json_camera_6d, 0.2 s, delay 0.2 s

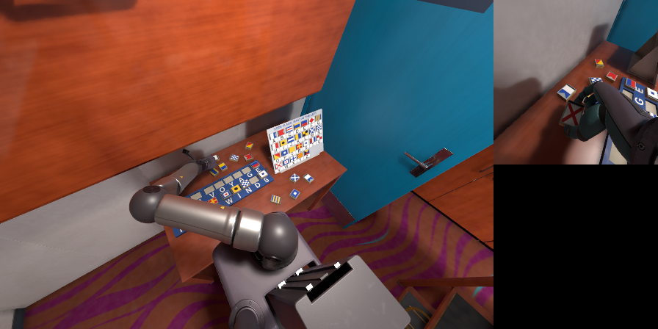R -248 -2 1028, -30 29 91, 70 -58 42, 34, tips 15 12 124, 15 78 125, 6 45 63, -10 43 56, -22 42 51. Base. Camera 901, 0 -59 -81
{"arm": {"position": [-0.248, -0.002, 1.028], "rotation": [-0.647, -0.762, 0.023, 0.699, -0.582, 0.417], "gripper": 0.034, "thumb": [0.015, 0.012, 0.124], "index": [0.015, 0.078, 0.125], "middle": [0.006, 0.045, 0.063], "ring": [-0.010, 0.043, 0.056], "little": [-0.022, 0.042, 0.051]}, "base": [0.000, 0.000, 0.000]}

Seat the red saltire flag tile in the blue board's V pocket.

{"arm": {"position": [-0.221, -0.005, 1.030], "rotation": [-0.889, -0.420, -0.180, 0.256, -0.784, 0.566], "gripper": 0.019, "thumb": [0.016, 0.025, 0.123], "index": [0.017, 0.065, 0.123], "middle": [0.006, 0.045, 0.063], "ring": [-0.010, 0.043, 0.056], "little": [-0.021, 0.042, 0.051]}, "base": [0.000, 0.000, 0.000]}
